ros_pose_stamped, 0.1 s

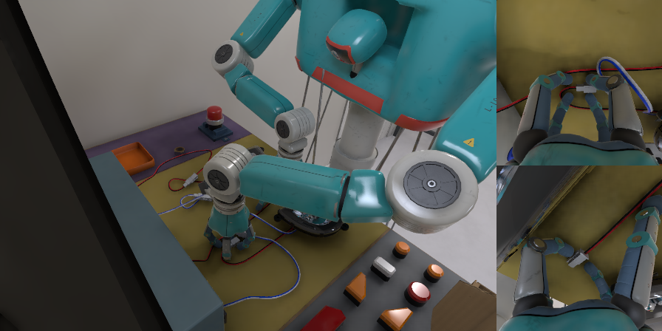R 254 9 861, 0 0 -100, 24 -97 0, 26, tips 0 -20 111, 95 0 110, 0 20 111, -95 0 110. L 458 97 875, 1 0 -100, -55 -83 0, 31, tips 0 22 123, 22 0 123, 0 -22 123, -23 0 123. Base. Camera 620 440 1403, -39 -67 -63, -88 48 3
right_pose: {position: {x: 0.2535, y: 0.0090, z: 0.8610}, orientation: {x: 0.993, y: 0.119, z: 0.001, w: 0.002}}
right_gripper: {position: 0.0258}
right_thumb: {thumb_x: 0.0000, thumb_y: -0.0195, thumb_z: 0.1108}
right_index: {index_x: 0.0946, index_y: 0.0000, index_z: 0.1100}
right_middle: {middle_x: 0.0000, middle_y: 0.0197, middle_z: 0.1109}
right_ring: {ring_x: -0.0947, ring_y: 0.0000, ring_z: 0.1100}
left_pose: {position: {x: 0.4583, y: 0.0967, z: 0.8746}, orientation: {x: -0.958, y: 0.288, z: -0.004, w: 0.000}}
left_gripper: {position: 0.0312}
left_thumb: {thumb_x: 0.0000, thumb_y: 0.0222, thumb_z: 0.1233}
left_index: {index_x: 0.0224, index_y: 0.0000, index_z: 0.1233}
left_middle: {middle_x: 0.0000, middle_y: -0.0223, middle_z: 0.1233}
left_ring: {ring_x: -0.0227, ring_y: 0.0000, ring_z: 0.1232}
base: {forward: 0.0000, left: 0.0000, turn_left: 0.000}

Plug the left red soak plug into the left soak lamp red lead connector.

right_pose: {position: {x: 0.2553, y: 0.0097, z: 0.8598}, orientation: {x: 0.993, y: 0.119, z: 0.001, w: 0.002}}
right_gripper: {position: 0.0168}
right_thumb: {thumb_x: 0.0000, thumb_y: -0.0145, thumb_z: 0.1108}
right_index: {index_x: 0.0965, index_y: 0.0000, index_z: 0.1083}
right_middle: {middle_x: 0.0000, middle_y: 0.0147, middle_z: 0.1109}
right_ring: {ring_x: -0.0965, ring_y: 0.0000, ring_z: 0.1083}
left_pose: {position: {x: 0.4602, y: 0.0962, z: 0.8743}, orientation: {x: -0.958, y: 0.288, z: -0.004, w: 0.000}}
left_gripper: {position: 0.0126}
left_thumb: {thumb_x: 0.0000, thumb_y: 0.0103, thumb_z: 0.1233}
left_index: {index_x: 0.0104, index_y: 0.0000, index_z: 0.1233}
left_middle: {middle_x: 0.0000, middle_y: -0.0103, middle_z: 0.1233}
left_ring: {ring_x: -0.0107, ring_y: 0.0000, ring_z: 0.1232}
base: {forward: -0.0001, left: 0.0000, turn_left: 0.000}
